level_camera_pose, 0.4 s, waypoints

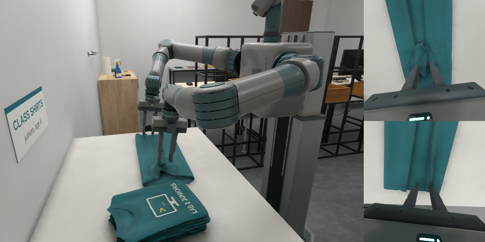R -177 457 1184, -14 99 -3, -96 -14 -25, 36. L -68 445 859, -14 99 -4, 96 15 25, 36. Base. Camera 489, 0 32 95, 100 0 0
R456614546486599497404486475036 L483611465486599496596515525036 B500500500

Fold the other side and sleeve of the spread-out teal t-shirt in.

R455615546490599498404489475029 L484611465487599497596514525036
